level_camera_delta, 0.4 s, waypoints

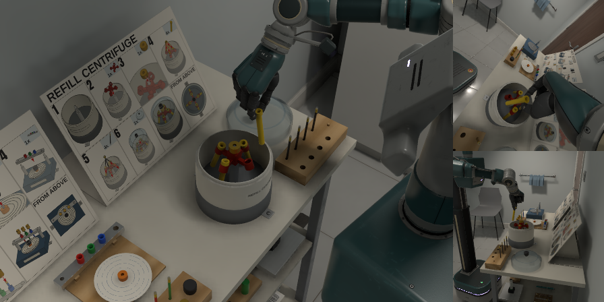R 73 905 945, -4 100 1, -66 -2 -75, 5, tips 15 32 125, 16 60 126, 6 44 68, -10 41 60, -22 41 55. Base. Camera 1169, 1 74 68, 100 -1 0

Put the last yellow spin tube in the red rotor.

R462502487491491493495t500505499i500494498m500500500r500500500l501499500 B500500500
